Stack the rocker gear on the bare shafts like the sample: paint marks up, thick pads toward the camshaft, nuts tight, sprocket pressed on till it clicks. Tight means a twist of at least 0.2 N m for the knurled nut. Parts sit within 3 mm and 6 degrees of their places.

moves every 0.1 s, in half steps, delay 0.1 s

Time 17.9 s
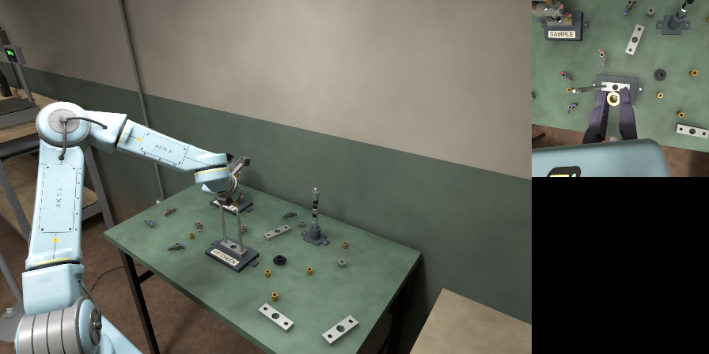C528 R473640473524582552591500458016e389563432

R500510500
R500510500
R500512500
R500512500
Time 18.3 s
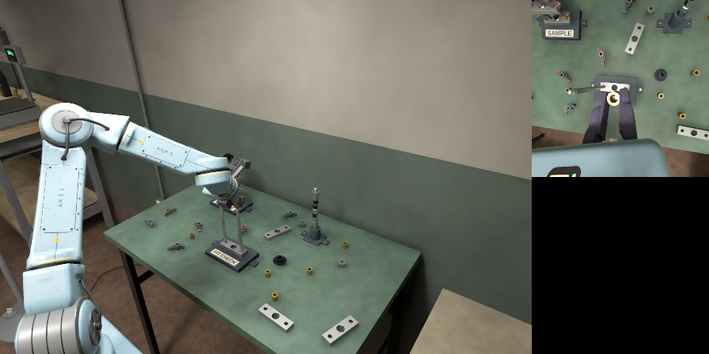C528 R473643473524582552591500458016e389564433

R500510500
R500510500
R500510500
R500512500
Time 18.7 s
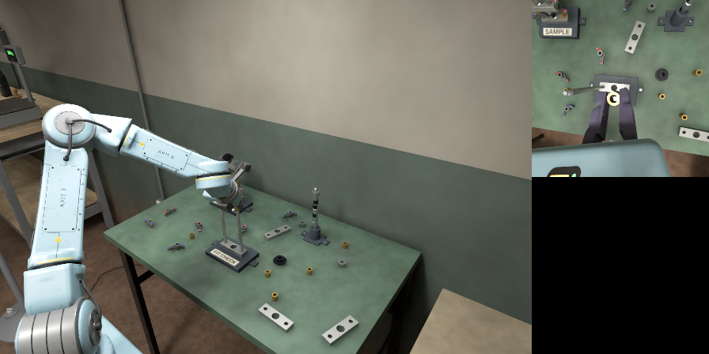C528 R473645473524582552591500458016e390565434

R499510502
hold
hold
R499518502e500514513
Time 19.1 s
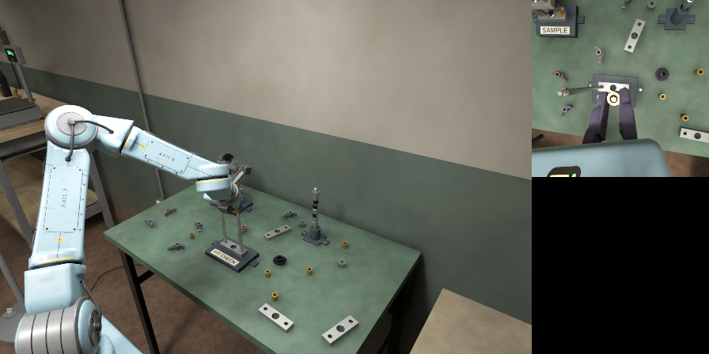C528 R473646473524582552591500458016e390565434

R499536502
R499556502
R499570502
R499582502
